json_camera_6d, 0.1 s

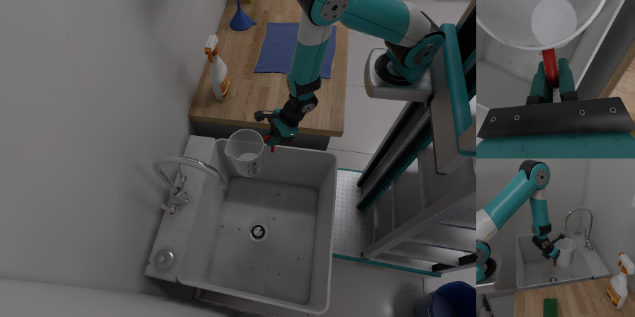R 112 -63 971, -41 58 70, -36 -81 47, 13. Camera 1300, -11 -46 -88
{"arm": {"position": [0.112, -0.063, 0.971], "rotation": [-0.837, 0.056, -0.544, -0.357, -0.810, 0.465], "gripper": 0.013}}

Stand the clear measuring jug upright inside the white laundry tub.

{"arm": {"position": [0.126, -0.011, 0.990], "rotation": [-0.804, 0.113, -0.584, -0.444, -0.768, 0.461], "gripper": 0.001}}
